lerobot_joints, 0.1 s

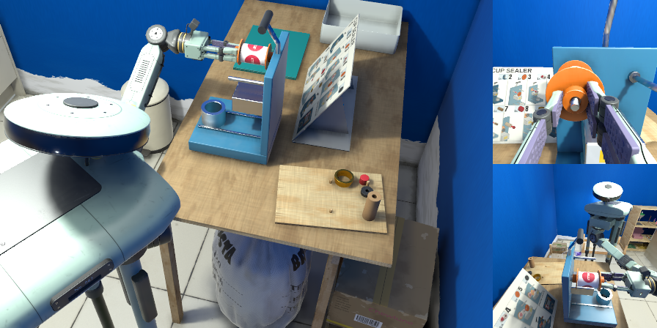R joints -66 78 43 59 43 85 59, 797 260 286, 50 -87 0, -87 -50 1, 30. Torso joints 616. Base. Camera -166 -694 1196, 51 47 -72, 69 -72 2
{"j1.pos": -66.4, "j2.pos": 77.8, "j3.pos": 43.0, "j4.pos": 59.0, "j5.pos": 42.5, "j6.pos": 84.7, "j7.pos": 59.3, "grip.pos": 25, "t1.pos": 615.9, "forward.pos": 0.0, "left.pos": 0.0, "turn_left.pos": 0.0}

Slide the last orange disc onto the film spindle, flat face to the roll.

{"j1.pos": -66.4, "j2.pos": 77.8, "j3.pos": 43.0, "j4.pos": 59.1, "j5.pos": 42.5, "j6.pos": 84.6, "j7.pos": 59.3, "grip.pos": 21, "t1.pos": 615.9, "forward.pos": 0.0, "left.pos": 0.0, "turn_left.pos": 0.0}
